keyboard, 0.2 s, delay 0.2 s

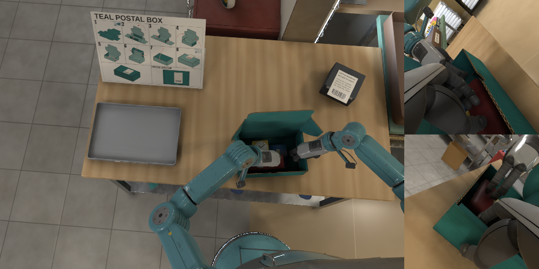R 361 1221 307, 0 100 0, -100 0 -6, 4, tips 16 39 122, 21 58 123, 4 59 122. L 219 1189 282, -1 99 16, -100 1 -9, 21, tips 15 -29 124, 20 -62 124, 4 -67 125. Base. Camera 1249, 0 95 31, 100 0 0

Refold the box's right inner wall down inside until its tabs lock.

R> x4 thumb 1 2 -1 index 0 -1 -1 middle 1 -3 -1 L> z4
